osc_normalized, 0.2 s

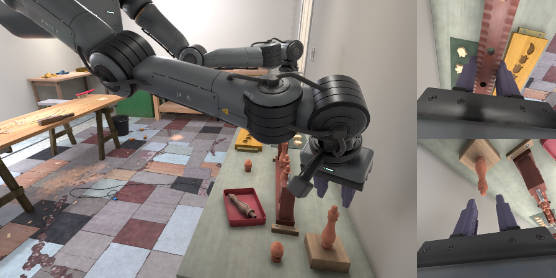R 703 -238 849, 23 41 -88, -87 49 0, 34. L 632 301 869, -1 0 -100, -100 0 1, 35. Base. Camera 570 -662 1123, -23 90 -38, 97 24 -3

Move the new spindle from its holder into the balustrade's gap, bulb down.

[0.005, -0.003, -0.002, 0.003, 0.000, -0.009, 0.28, 0.000, 0.000, 0.000, 0.000, 0.000, 0.000, 0.98, 0.000, 0.000, 0.000]
